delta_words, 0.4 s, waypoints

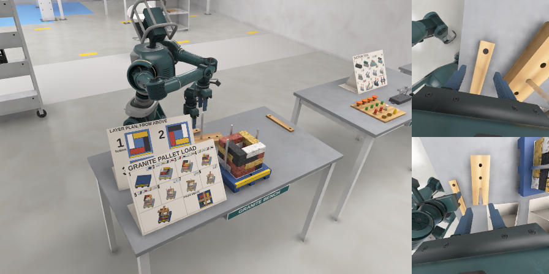R 21 781 1461, 1 100 0, 53 -1 -85, 36. L -43 965 1577, 1 100 0, 53 -1 -84, 62. Base. Camera 1034, 3 56 83, 100 -5 0

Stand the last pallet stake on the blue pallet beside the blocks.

R right 0 L left 12 down 6 near 14 tipaway 0
